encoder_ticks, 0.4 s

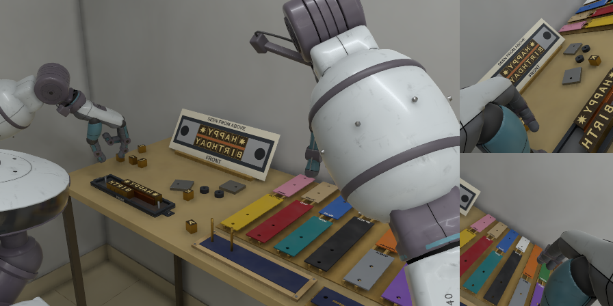R joints 163 62 -61 109 -88 110 -133, 650 -320 287, 0 0 -100, 100 0 0, 119, tips 21 -14 152, 30 130 154, 6 130 155. L joints 143 80 -66 121 89 -80 20, 688 372 85, 8 6 -99, -93 36 -6, 18, tips 21 -31 153, 23 -85 155, 8 -54 92. Torso joints 79. Base. Camera 25 -617 562, 71 59 -38, 64 -77 1
3901,2751,1351,3292,1042,3298,530,119,21,-14,152,30,130,154,6,130,155,3680,2959,1299,3426,3057,1140,2274,18,21,-31,153,23,-85,155,8,-54,92,79,0,0,2048

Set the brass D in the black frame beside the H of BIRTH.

3901,2750,1351,3291,1042,3299,530,119,21,-14,152,30,130,154,6,130,155,3660,2942,1275,3224,3283,1193,1691,18,22,-31,153,23,-85,155,8,-54,93,79,0,0,2048
